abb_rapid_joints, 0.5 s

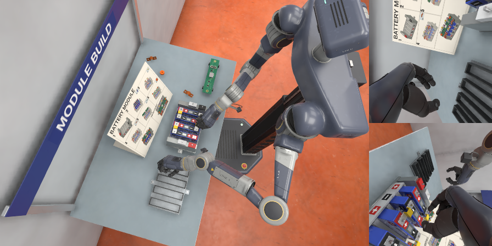R joints -12 8 -44 109 -12 -67 -32, 391 89 174, 60 -15 -79, 24 97 0, 13, tips 15 27 124, 15 67 125, 6 44 74, -10 40 66, -21 39 59. L joints 71 78 -114 99 22 -37 20, 543 348 171, 35 49 -80, -82 58 0, 29, tips 15 -25 124, 23 -68 125, 6 -69 125, -10 -40 66, -22 -39 60. Torso joints 731. Base. Camera 510 481 1244, -4 -33 -94, -100 -3 5
T_ROB_R: MoveAbsJ [-11.5,8.1,-44.0,109.2,-11.8,-66.7,-31.8], vmax, fine, tool0;
T_ROB_R: g_MoveTo 12.7;
T_ROB_R: Set_thumb [15.4,27.5,124.5];
T_ROB_R: Set_index [14.8,66.6,125.2];
T_ROB_R: Set_middle [6.4,43.7,74.4];
T_ROB_R: Set_ring [-9.6,39.9,65.6];
T_ROB_R: Set_little [-21.0,39.0,59.4];
T_ROB_L: MoveAbsJ [70.6,78.4,-113.9,99.2,22.1,-36.9,20.0], vmax, fine, tool0;
T_ROB_L: g_MoveTo 29.2;
T_ROB_L: Set_thumb [15.0,-24.5,124.3];
T_ROB_L: Set_index [23.3,-68.2,125.4];
T_ROB_L: Set_middle [6.2,-69.3,125.2];
T_ROB_L: Set_ring [-10.2,-39.8,66.2];
T_ROB_L: Set_little [-21.8,-38.7,60.0];
Set_torso [731.0];
Set_base [0.0,0.0,0.0];

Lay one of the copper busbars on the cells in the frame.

T_ROB_R: MoveAbsJ [-5.3,5.9,-39.0,112.2,-9.9,-67.3,-36.8], vmax, fine, tool0;
T_ROB_R: g_MoveTo 15.5;
T_ROB_R: Set_thumb [14.4,25.5,124.5];
T_ROB_R: Set_index [14.8,68.6,125.2];
T_ROB_R: Set_middle [6.3,43.9,74.7];
T_ROB_R: Set_ring [-9.7,40.5,65.0];
T_ROB_R: Set_little [-21.5,38.8,59.0];
T_ROB_L: MoveAbsJ [78.7,80.0,-114.9,99.6,23.4,-34.4,19.1], vmax, fine, tool0;
T_ROB_L: g_MoveTo 29.3;
T_ROB_L: Set_thumb [15.2,-24.7,124.3];
T_ROB_L: Set_middle [6.2,-69.2,125.2];
T_ROB_L: Set_ring [-10.3,-39.8,66.1];
T_ROB_L: Set_little [-21.5,-38.6,60.0];
Set_base [-0.2,0.1,0.0];
